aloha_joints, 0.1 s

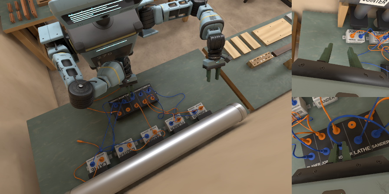R joints 123 -1 -112 129 58 -96 141, 357 3 91, 61 -7 -79, -13 -99 -2, 11. L joints 145 87 -117 111 83 -56 17, 525 463 199, 61 -11 -79, -18 -98 0, 44. Torso joints 423. Base. Camera 725 -95 935, -34 19 -92, 45 89 2
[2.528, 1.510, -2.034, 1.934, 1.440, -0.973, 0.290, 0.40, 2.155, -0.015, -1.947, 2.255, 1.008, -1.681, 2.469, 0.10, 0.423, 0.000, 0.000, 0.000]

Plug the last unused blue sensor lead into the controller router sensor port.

[2.528, 1.510, -2.034, 1.934, 1.440, -0.973, 0.290, 0.40, 2.140, -0.020, -1.966, 2.247, 0.987, -1.678, 2.476, 0.00, 0.423, 0.000, 0.000, 0.000]
